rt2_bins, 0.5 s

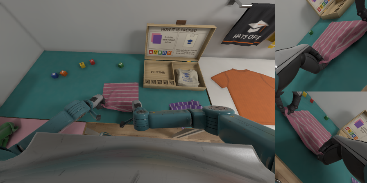R 324 25 802, 0 1 -100, 99 14 0, 0, tips 15 44 122, 21 56 124, 4 54 124. L 349 242 802, 0 0 -100, -99 14 0, 0, tips 15 -42 122, 21 -57 124, 4 -55 124. Base. Head 3 60. Camera 112 4 1419, 50 3 -87, 6 -100 0

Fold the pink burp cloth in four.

0 128 128 128 128 128 128 255 128 128 128 128 128 128 128 128 128 127 129 148 128 128 138 176 127 147 132 128 113 131 128 116 130 128 128 128 128 128
